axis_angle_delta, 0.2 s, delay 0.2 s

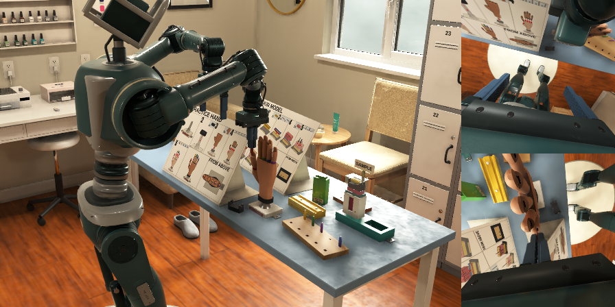R 479 60 225, 0 -1 -100, -98 -21 0, 2. L 336 65 356, 0 0 -100, 21 -98 0, 110. Base. Camera -262 -1443 806, 38 86 -35, 92 -40 1

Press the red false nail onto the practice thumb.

right position: 0.0 0.0 0.7; gripper: 0.0
left position: 0.0 0.0 0.0
base: 0.0 0.0 0.0
